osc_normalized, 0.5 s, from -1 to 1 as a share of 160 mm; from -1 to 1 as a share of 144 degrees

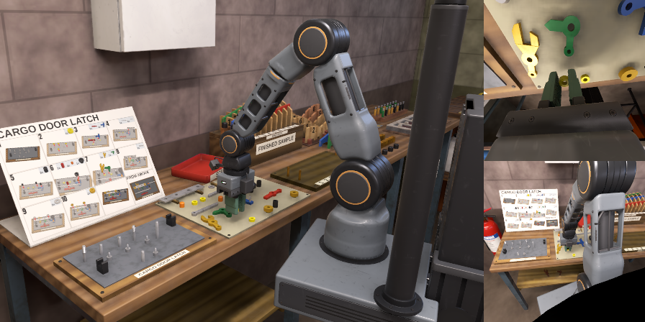R 395 -51 45, 0 0 -100, -26 -97 0, 16. Base. Camera -83 941 562, 40 -86 -33, -90 -43 3

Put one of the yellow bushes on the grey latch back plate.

[0.131, 0.208, 0.301, 0.000, 0.000, 0.000, 0.99, 0.000, 0.000, 0.000]
